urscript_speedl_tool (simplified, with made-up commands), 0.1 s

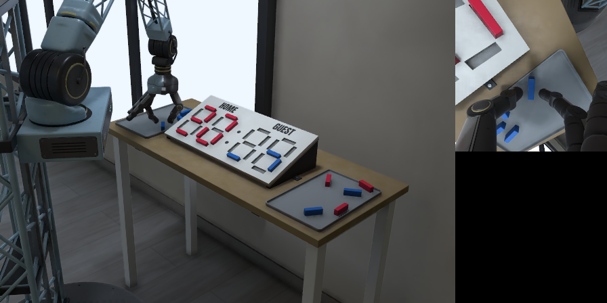R -235 774 1925, -4 100 0, -100 -4 -8, 31, tips 0 -28 176, 30 123 159, 0 25 178, -30 122 159. Base. Camera 822, 0 43 90, 100 -1 0

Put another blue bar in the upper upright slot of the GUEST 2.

speedl(in_tool([0.000, -0.002, 0.042, 0.00, 0.00, 0.00]), a=5)
rq_move(220)
set_thumb([0.000, 0.000, 0.000])
set_index([0.000, 0.000, 0.000])
set_middle([0.000, -0.014, 0.000])
set_ring([0.000, 0.000, 0.000])
set_base([0.000, 0.000, 0.00])
